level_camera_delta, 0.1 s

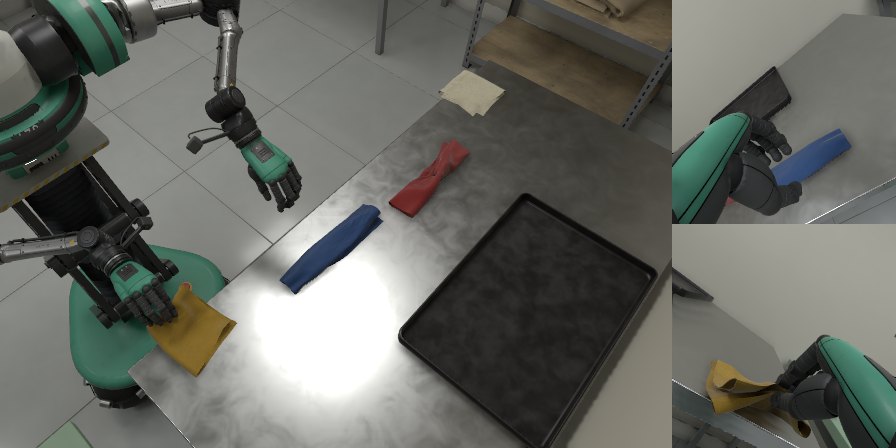R -346 986 462, 50 72 -48, 53 -69 -49, 0, tips 14 38 126, 20 51 126, 4 52 127, -13 47 121, -27 48 109. L -132 876 672, 12 98 -13, -72 17 67, 33, tips 15 -23 124, 21 -71 125, 4 -71 125, -13 -71 122, -28 -73 110. Base. Camera 1042, 0 82 57, 100 0 0

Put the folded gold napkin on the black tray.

R505484495502500502500t504534484i500481492m500489494r500500500l500500500 L500500500t500500500i500500500m500500500r500500500l500500500 B500500500
